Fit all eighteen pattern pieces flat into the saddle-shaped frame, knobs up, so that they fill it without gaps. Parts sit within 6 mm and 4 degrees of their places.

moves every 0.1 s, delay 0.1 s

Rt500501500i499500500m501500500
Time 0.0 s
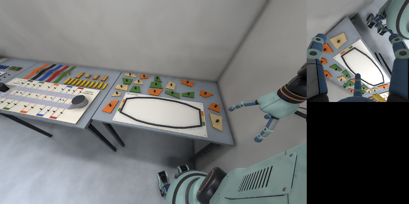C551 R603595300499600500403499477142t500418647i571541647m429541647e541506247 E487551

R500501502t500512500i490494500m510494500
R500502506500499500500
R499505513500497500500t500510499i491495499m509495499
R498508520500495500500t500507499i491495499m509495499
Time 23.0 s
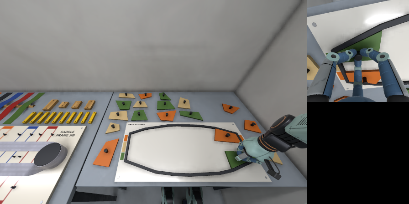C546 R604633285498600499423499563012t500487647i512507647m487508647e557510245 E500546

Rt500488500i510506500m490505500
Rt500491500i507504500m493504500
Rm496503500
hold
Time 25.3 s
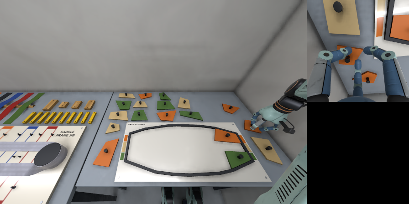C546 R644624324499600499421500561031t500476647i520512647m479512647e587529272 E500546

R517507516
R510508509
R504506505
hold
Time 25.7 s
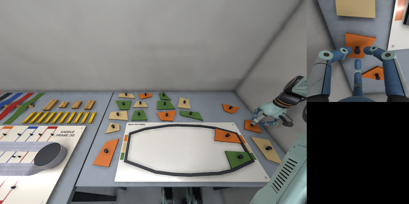C546 R650627330500600499421500561031t500476647i520512647m479512647e591533275 E500546

R500500500
hold
hold
hold
R499505500
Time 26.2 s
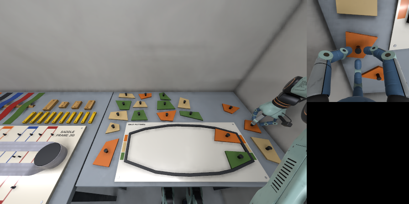C546 R651627331500600500421500561031t500476647i520512647m479512647e591534275 E500546

R499510500t500505500i496497500m505497500
R500513500
R500513500t500505500i496497500
R500510500t500505500i495498500m505497500
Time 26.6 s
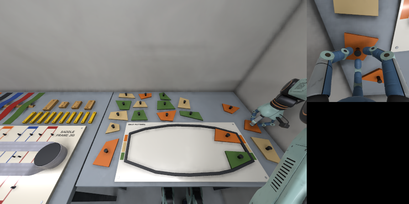C546 R651631331500600500421500561025t500480647i518510647m482510647e592535276 E500546

R500506500t500505500i495498500m505497500
Rt500505500i495498500m505497500
Rt500505500i495497500m505497500
Rt500503500i495497500m501499500
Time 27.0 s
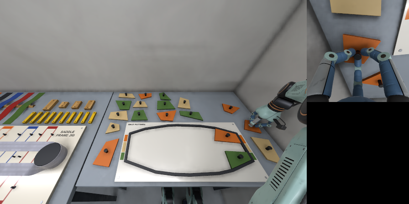C546 R650634331500600500421500561012t500486647i512507647m488507647e593535277 E500546

Rt500502499i497498498m504497498
R500499500t500506496i492495495m509494494
R500494500t500508495i490494493m512493493
R500487500m511494494
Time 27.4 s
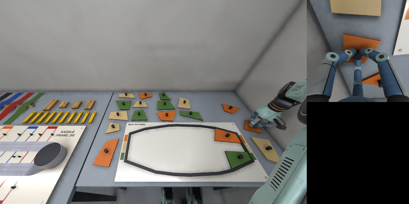C546 R650634331500600500421500561009t500487646i511506647m489506647e592535276 E500546

R497480499500504500500i491495495
R492475499500509500500
R485478497500517500500
R479485496500525500500
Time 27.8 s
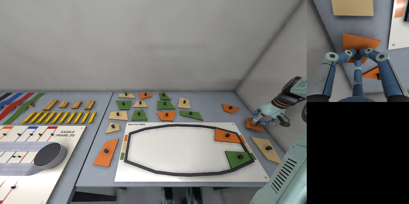C546 R649626330500600500425500566009t500487646i510506646m489506647e590532275 E500546

R471493495500534500500
R464498494500542501500t500509496i490494494m512493493
R461500492501546501500t500510495i488493493m513492492
R461500492500546501500m514492491
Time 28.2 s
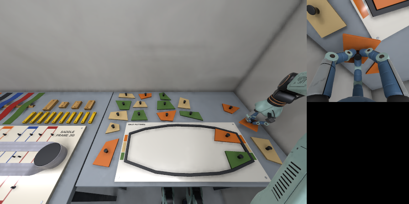C546 R637622328500600500465500594009t500487646i510506646m489506647e581525270 E500546

R461499493500547501500m514492492
R462500493500546501500
R461500493500547501500i487493492m513492492
R462500493500546501500
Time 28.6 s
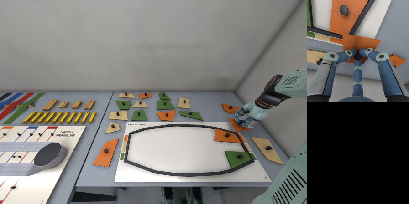C546 R620622325500600500534500594008t500487646i510506646m490506646e571519265 E500546

R462500493500546501500
R462499493500546500500
R462499493500546501500
R461500493501547501500
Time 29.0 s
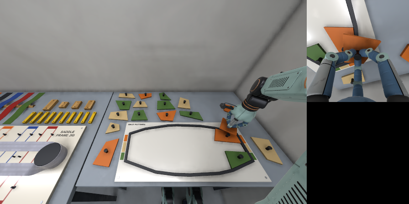C546 R603622321500600500586500551008t500487646i510506646m489506646e563515258 E500546

R462500493500546501500
R462500492500546501500
R468503494500539501500
R475507496500530501500
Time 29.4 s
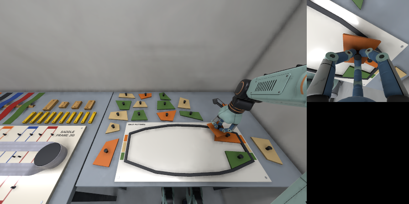C546 R586622318500600500599500484008t500487646i510506646m489506646e557512252 E500546

R483514497500521501500
R490517498500512500500
R496512499500506500500t500509496i490493494m511493493
Rt500507497i492495496m509494495
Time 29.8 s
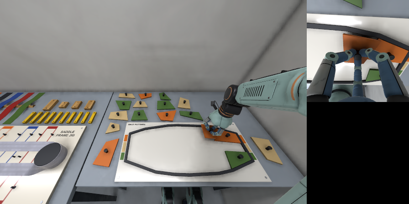C546 R578627317500600500588500452008t500487646i510506646m489506646e556511251 E500546

hold
Ri492495495
hold
R500501500499498501500
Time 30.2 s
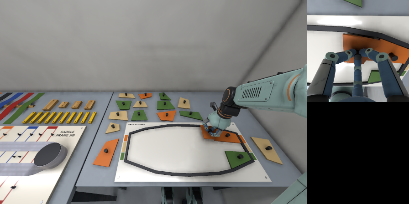C546 R578628316500600500587500451009t500487646i511506646m489506646e556512252 E500546

R500502500
R500504500
R500505499500499500500
R500506500
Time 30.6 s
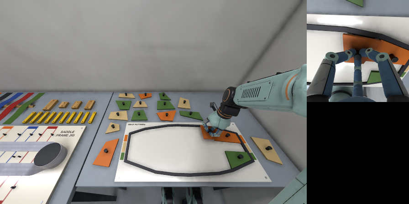C546 R578629316499600499588501452009t500487646i511506646m489506646e557512253 E500546

R500507500
R501506501
R503504502t500506497i494496496m507496496
Rt500502499i498499499m502498499
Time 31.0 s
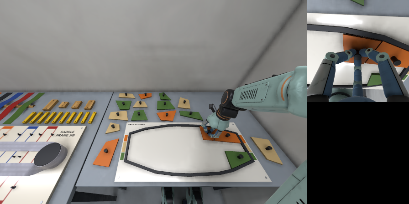C546 R578632316499600499588500453009t500487646i511506646m489506646e557513255 E500546

Rt500499500i501500500m499500500
Rt500497500i503501500m498501500
Rt500495500i505502500m496502500
Rt500490500i509505500m491505499
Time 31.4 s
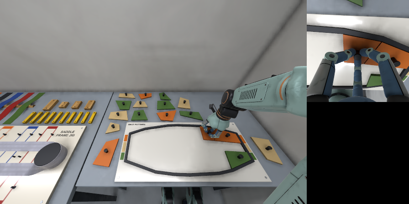C546 R579632317499600499588500453013t500485647i512507646m487507647e558513255 E500546

Rt500492500i507504500m492505499
Rt500496500m495503500
hold
hold
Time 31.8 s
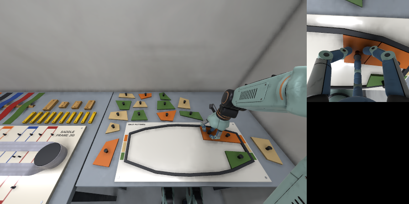C546 R579632317499600499588501453031t500477647i520511646m479512647e558513255 E500546

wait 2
R500491500
R500482500
R498480503500499500500
R496483508499497500500i500500501
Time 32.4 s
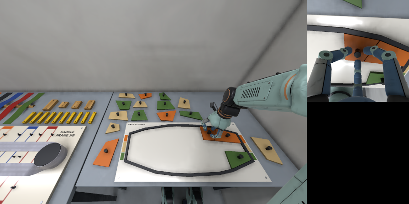C546 R579628317499600499588501453031t500477647i520511646m479512647e557512253 E500546

R492489517500493500500
R488497525500490500500
R484500534500487500500
R480501542501483500500
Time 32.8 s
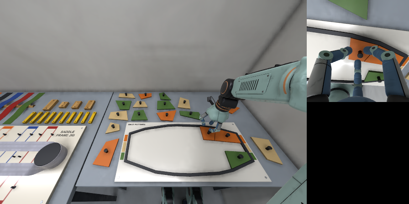C546 R575624325499600498593500464031t500477647i520511647m479512647e557514258 E500546

R478501545501482500500
R479501544501483500500
R482503538501485500500
R486505529501488500500
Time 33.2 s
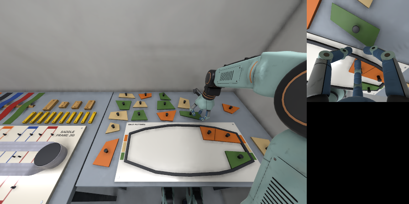C546 R566624344500600499599500489031t500477647i520511647m479512647e556520271 E500546

R491507519501492500500
R494508511501496500500
R498506505501498500500
R500502501
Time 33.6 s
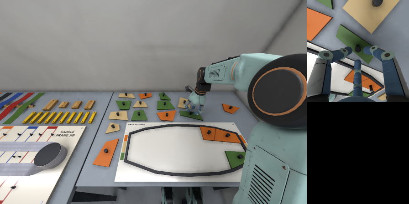C546 R562627352500600499600500499031t500477647i520511647m479512647e556523275 E500546

hold
hold
R500505499
R501511498t500505500i495497500m504498500
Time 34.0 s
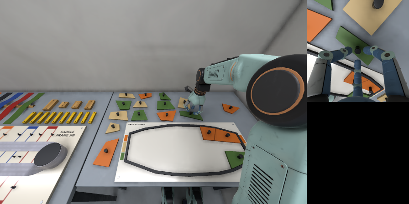C546 R562627352500600500600500500031t500477647i520511647m479512647e556524276 E500546

R501514499
R501513500t500505500i495497499m504498500
R500510500t500505500i494497499m504498500
R500506500t500505500m504498500
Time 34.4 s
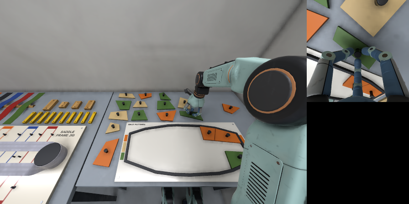C546 R562632351500600500600500500022t500481647i516509647m483510647e556525277 E500546

Rt500505500i496498500m504498500
Rt500505500i496498500m505497500
Rt500501500i496498500
Rt500501500i499499500m501499500
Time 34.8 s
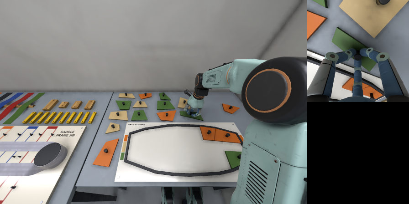C546 R562634352500600500600500500011t500487647i511507647m487508647e556525278 E500546

Rt500505497i494496496m506497496
R500494500t500510495i489494493m511494493
R499487499t500512494i486492491m514492492
R496480496
R491476492
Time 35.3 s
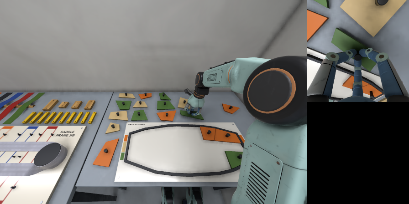C546 R562630351500600500600500500008t500488646i510506646m488507646e556523275 E500546

R483479485
R474484478
R464492469
R456497463
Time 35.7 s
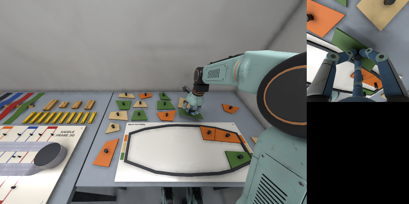C546 R553622343500600500600500500008t500488646i510506646m488507646e553517265 E500546

R453499460
R452500459
R453500459
R453500459
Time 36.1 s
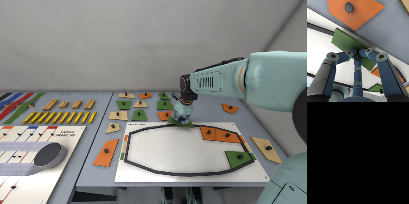C546 R533622326501600500600499500008t500488646i510506646m488507646e550512253 E500546

R453500460
R452500459
R452500459
R452500459499501502500
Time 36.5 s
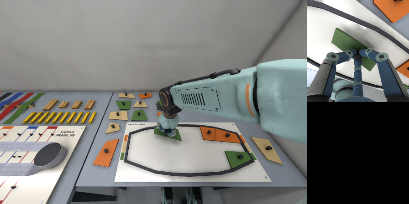C546 R515622310501600501600499500008t500488646i510506646m488507646e550510247 E500546

R452500459
R454501461
R460504466
R468508474
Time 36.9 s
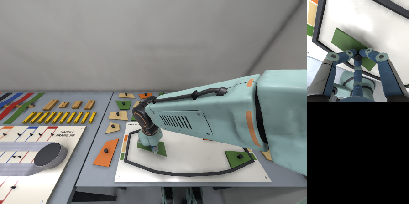C546 R493622291501600501600499499008t500488646i510506646m488507646e548510246 E500546

R478513482
R487517489
R494511495
R498504499
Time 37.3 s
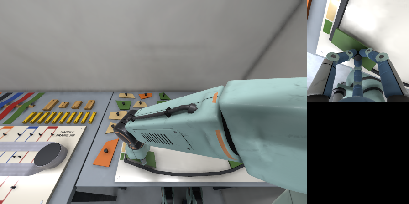C546 R485627284500600500600500499008t500488646i510506646m488507646e544511248 E500546

hold
hold
R501502500499500499500
R503505500499501499500
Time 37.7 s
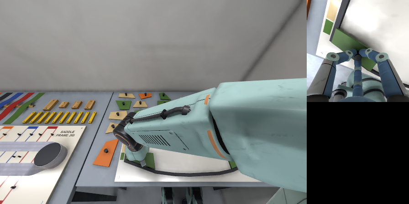C546 R485628284501600499600499499008t500488646i510506646m488507646e543511249 E500546

R502506501499501499500
R501506501
R500507500
R500507499
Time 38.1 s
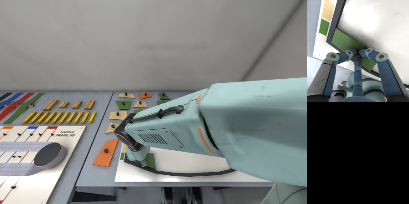C546 R486631284501600499600499499008t500488646i510506646m488507646e541512250 E500546

R499505499
R498504499t500507496i490494494m510494494
Rt500503499i497498498m503498498
R499501499t500499500i501500500m499500500
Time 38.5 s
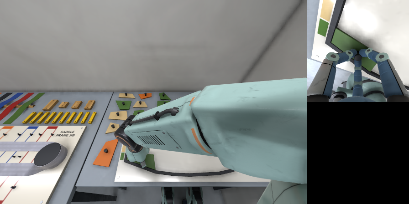C546 R485633284501600499600499498009t500488646i510506646m488507646e540512251 E500546

Rt500497500i503501500m497501500
Rt500495500i504502500m496502500
Rt500488500i509505500m491505500
Rt500491500m494504500
Rt500493500
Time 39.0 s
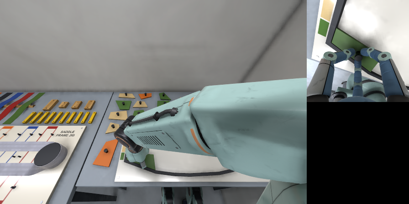C546 R485633283501600499600499498024t500480646i517510646m482511646e540512251 E500546

Ri502501500
Rt500500501
Ri499500500m500499500
Rt500504499i495497498m505497498
Rt500500499i500500501m500500501
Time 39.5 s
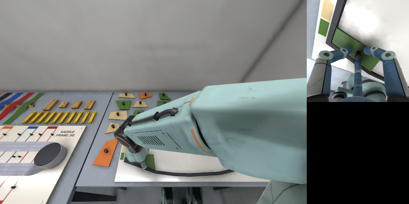C546 R485633283501600499600499498029t500477647i519511646m481511646e540512251 E500546

Rt500499500i501501501m499501501
hold
R500499500i502501500
R500492500
R499483500
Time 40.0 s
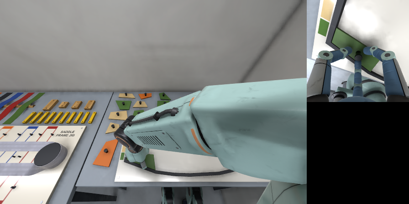C546 R485632283502600499600498498031t500476647i520512647m480512647e540512251 E500546

R496480501
R490482502500499500500
R479490504500498500500
R469495506500497500500
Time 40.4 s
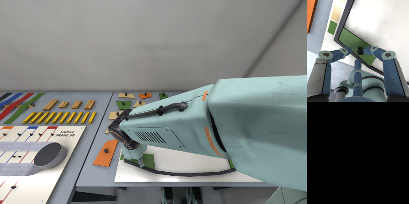C546 R482625284501600499600499500031t500476647i521512646m480512647e542511249 E500546

R458499509500496501500
R449501510501495501500
R445501511501495501500
R447501510500495501500
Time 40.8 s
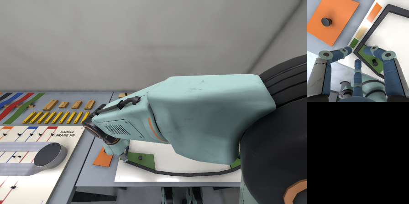C546 R459624288501600500600499507031t500476647i521512646m480512647e526517256 E500546

R455503509500496501500
R464506507501496501500
R476508505
R486508503500499501500
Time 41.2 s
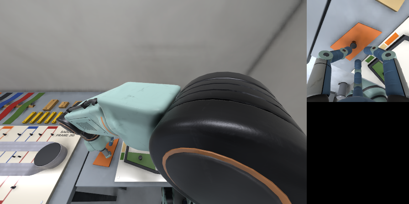C546 R443626292501600500599499512031t500476647i521512646m480512647e514524260 E500546

R494505501
hold
R500500500
hold
hold
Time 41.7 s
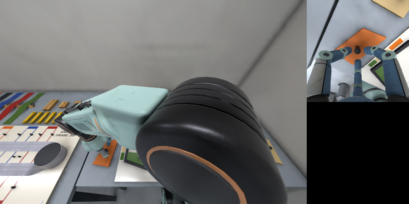C546 R442628292500600500599500513031t500476647i521512646m480512647e512525261 E500546

R500504500
R499508500t500505500i496498500m505497500
R499512500
R500513500t500505500i496498500m505497500
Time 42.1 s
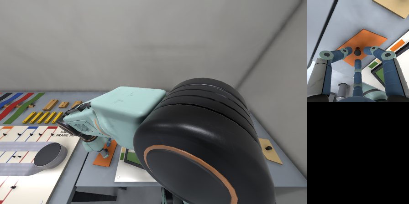C546 R441631292500600500599500513025t500480647i518511647m483510647e511526262 E500546

R500510500t500505500i496497500m505497500
R500505500t500505500i496497500m505497500
Rt500505500i496497500m505497500
Rt500505500i496498500m505497499
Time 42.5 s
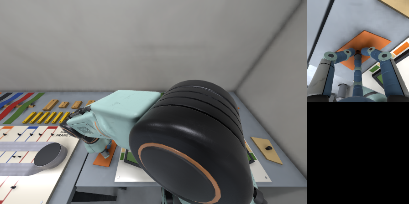C546 R441634292500600500599500513014t500485647i514508647m488507647e510527262 E500546

R500500500t500503500i496498500m501499499
Rt500501500i499500500m502498499
R500499500t500505497i494497497m507495496
R500494500t500509495i490494494m512492493
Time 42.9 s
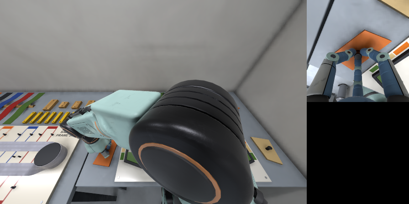C546 R441633292500600500599500513012t500486647i513507647m488507647e510527262 E500546

R501487500500499500500
R505480501500498500500m511493494
R511476503500495500500t500507497
R522479505500491500500t500508496i490494494m512493493
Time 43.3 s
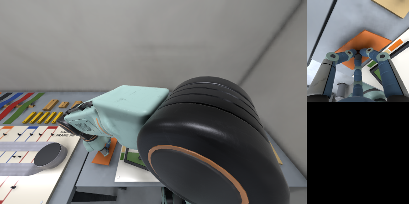C546 R444626292500600500599500516009t500488646i512507646m490506647e515524260 E500546

R533484508500486500500t500509495i489493493m513492492
R547492512500481500500t500511495i487493493m514491492
R556498514500477499500
R559500514500475499500
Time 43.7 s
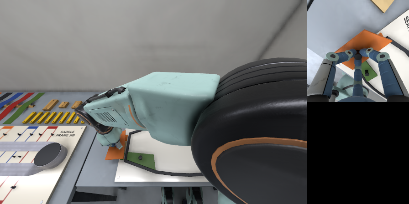C546 R459622296499600500593501538009t500488646i511506646m490506647e524519259 E500546

R561500514500474499500
R561500514501474500500
R561500515501475500500
R561499515500475499500
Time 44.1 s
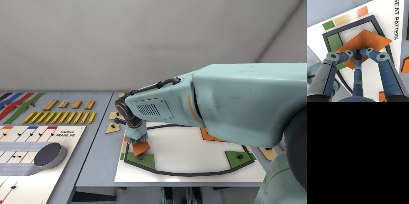C546 R489622303498600500568501573008t500488646i511507646m490506647e543512252 E500546

R560500514500474498500
R560500514500475498500
R560500514500475499500
R561500515501474499500
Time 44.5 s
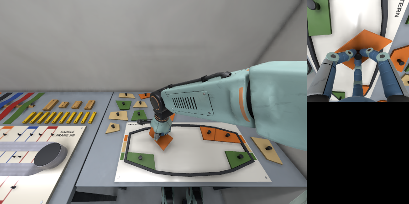C546 R512622309499600499541501591008t500488646i511507646m490506647e549510248 E500546

R561500515501474499500
R561500515500475498500
R558501514500476498500
R549503512500479499500
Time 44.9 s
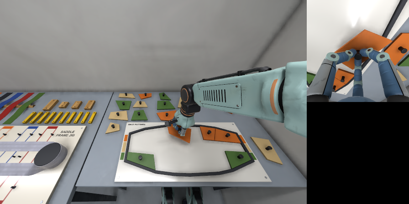C546 R541622315498600499499501600008t500488646i511507646m490506647e552510245 E500546

R540507510500483499500
R527513507501489499500
R516517504501493499500
R507512502
